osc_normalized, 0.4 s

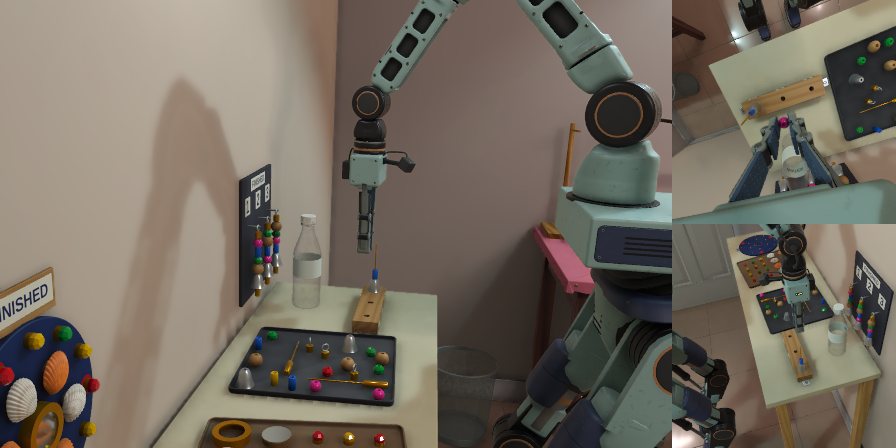R 464 -119 153, 0 1 -100, 7 100 1, 17. Base. Camera 341 1151 499, 14 -96 -24, -99 -15 4

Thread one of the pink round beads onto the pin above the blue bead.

[-0.065, -0.369, 0.110, -0.007, -0.006, 0.096, 1.00, 0.000, 0.000, 0.000]
